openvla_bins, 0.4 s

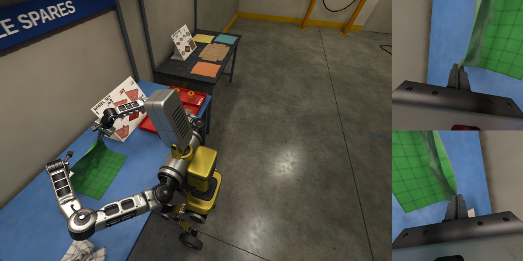R -590 42 1105, -57 63 53, -79 -58 -17, 3. L -683 230 932, -45 36 82, 79 58 18, 2. Base. Camera 1005, 0 -68 -74

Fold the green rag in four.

141 137 132 128 127 127 14 143 138 131 128 127 127 0 128 128 128
